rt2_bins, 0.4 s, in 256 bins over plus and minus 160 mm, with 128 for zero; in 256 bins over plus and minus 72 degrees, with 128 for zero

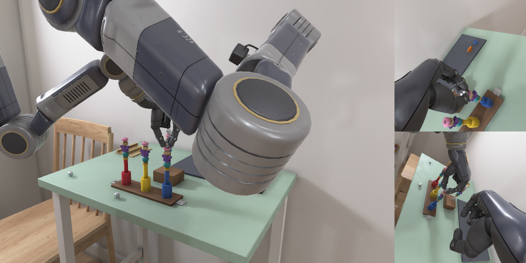R 359 -301 242, 6 16 -98, 34 92 17, 14, tips 17 27 106, 17 67 108, 6 44 74, -10 40 66, -21 39 59. L 377 -132 169, 3 -1 -100, -90 43 -3, 5, tips 17 -37 124, 24 -57 126, 6 -56 125, -10 -40 60, -21 -40 55. Base. Camera -215 -558 391, 84 47 -26, 49 -87 2

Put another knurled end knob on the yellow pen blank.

0 128 128 128 128 128 128 218 128 128 128 128 128 128 128 128 128 128 128 128 128 128 128 129 128 128 128 128 48 255 127 128 129 128 129 128 128 128 128 128 127 127 128 128 127 128 128 128
